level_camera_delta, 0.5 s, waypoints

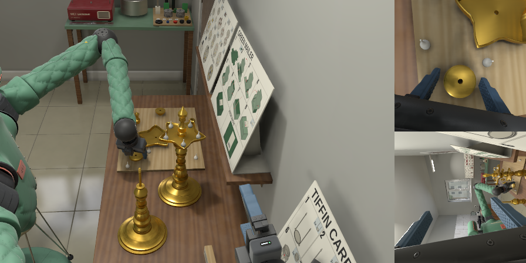R 123 553 499, -20 -7 98, 14 99 10, 110. L -203 1059 1252, 9 91 41, 98 0 -22, 73. Camera 1087, 3 59 80, 100 -5 0

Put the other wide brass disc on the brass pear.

R500500500499499500500 L501494498500500500474
